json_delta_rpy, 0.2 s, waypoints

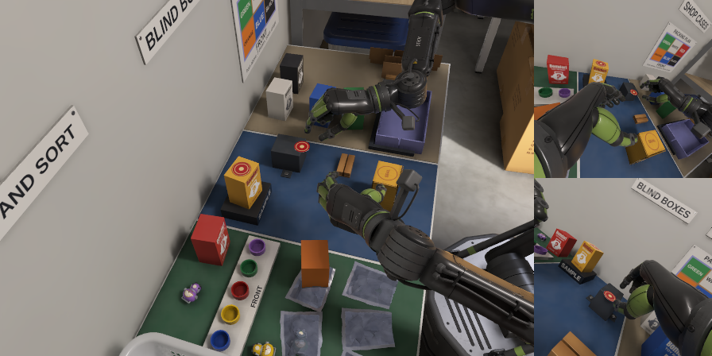R 596 -191 97, 64 1 -77, 76 -5 64, 14, tips 15 26 124, 16 67 125, 6 43 74, -10 40 66, -21 39 60. L 555 8 141, -38 -78 -50, -90 44 -1, 72, tips 15 -3 124, 21 -90 125, 4 -90 126, -13 -91 122, -28 -92 108. Base. Camera 731 529 789, -1 -66 -75, -99 10 -7

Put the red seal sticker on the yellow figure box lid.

{"right": {"position": {"x": 8.6, "y": -0.2, "z": -11.3}, "thumb": {"thumb_x": 0.2, "thumb_y": 0.2, "thumb_z": 0.0}, "index": {"index_x": -0.1, "index_y": 0.2, "index_z": 0.0}, "middle": {"middle_x": 0.0, "middle_y": 0.0, "middle_z": -0.5}, "ring": {"ring_x": 0.0, "ring_y": 0.0, "ring_z": 0.1}, "little": {"little_x": 0.2, "little_y": 0.0, "little_z": 0.1}}, "left": {"position": {"x": 0.2, "y": 0.1, "z": -0.1}, "thumb": {"thumb_x": 0.0, "thumb_y": 0.1, "thumb_z": 0.0}, "index": {"index_x": 0.0, "index_y": -0.1, "index_z": 0.0}, "middle": {"middle_x": 0.0, "middle_y": -0.6, "middle_z": 0.0}, "ring": {"ring_x": 0.0, "ring_y": -0.2, "ring_z": 0.0}, "little": {"little_x": 0.1, "little_y": 0.0, "little_z": 0.1}}, "base": {"forward": -0.1, "left": 0.2, "turn_left": 0.0}}
